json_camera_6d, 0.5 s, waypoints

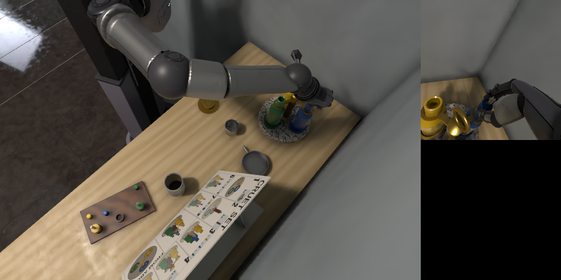R 304 -118 805, 4 12 99, 98 18 -6, 18, tips 13 24 104, 20 54 105, 5 55 105, -8 37 47. Base. Camera 873, 0 -42 -91
{"arm": {"position": [0.304, -0.118, 0.805], "rotation": [0.190, -0.976, 0.110, 0.981, 0.184, -0.061], "gripper": 0.018, "thumb": [0.013, 0.024, 0.104], "index": [0.020, 0.054, 0.105], "middle": [0.005, 0.055, 0.105], "ring": [-0.008, 0.037, 0.047]}, "base": [0.000, 0.000, 0.000]}

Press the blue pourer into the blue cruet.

{"arm": {"position": [0.305, -0.110, 0.822], "rotation": [0.190, -0.976, 0.110, 0.981, 0.184, -0.060], "gripper": 0.003, "thumb": [0.016, 0.047, 0.095], "index": [0.018, 0.042, 0.101], "middle": [0.005, 0.044, 0.101], "ring": [-0.008, 0.037, 0.047]}, "base": [0.000, 0.000, 0.000]}
